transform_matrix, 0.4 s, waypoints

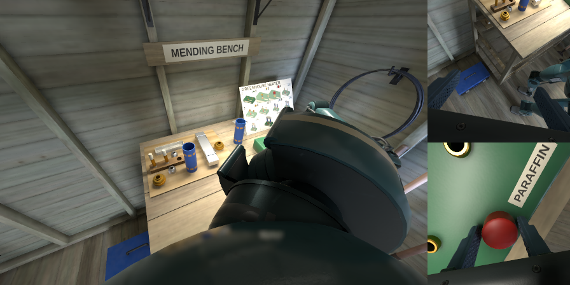R 5 -747 90, 0 0 -100, -100 0 0, 55. L 377 246 345, 16 -67 -73, -98 -20 -2, 110. Base. Head -57 41. Camera 75 -71 580, 41 -63 -66, -84 -54 0
right matrix: 0.004 -1.000 -0.004 0.005 -1.000 -0.004 0.002 -0.747 -0.002 0.004 -1.000 0.090; gripper: 0.055
left matrix: 0.130 -0.979 0.156 0.377 -0.715 -0.202 -0.669 0.246 0.687 -0.024 -0.727 0.345; gripper: 0.110
base: 0.000 0.000 0.000
head: -0.997 0.720

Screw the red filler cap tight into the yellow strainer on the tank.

right matrix: 0.791 -0.612 -0.002 0.004 -0.612 -0.791 0.001 -0.747 -0.002 0.000 -1.000 0.091
left matrix: 0.131 -0.979 0.156 0.377 -0.715 -0.202 -0.669 0.246 0.686 -0.024 -0.727 0.345
